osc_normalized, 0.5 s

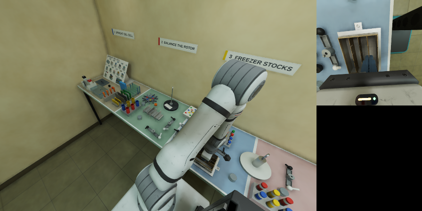R -32 -349 840, 0 0 -100, -2 100 0, 0. Base. Camera -23 86 1580, 48 -57 -67, -76 -64 0

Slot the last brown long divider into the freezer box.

[0.001, 0.002, -0.096, 0.000, 0.000, 0.000, 0.99, 0.000, 0.000, 0.000]
